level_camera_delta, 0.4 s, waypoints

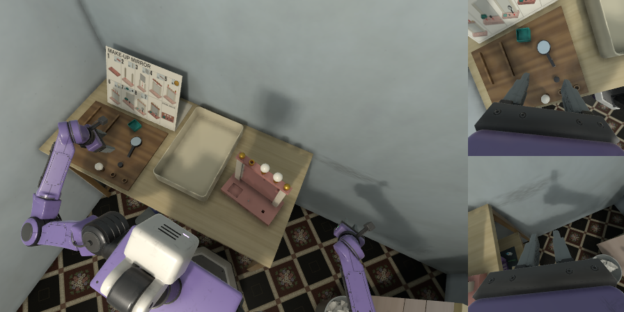R 503 1009 207, 45 71 55, 77 1 -64, 30. L -492 956 528, 12 93 35, 55 23 -80, 65. Base. Camera 1935, 4 89 45, 100 -4 0

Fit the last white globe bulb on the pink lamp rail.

R500500500 L414615456457456507500 B500500500
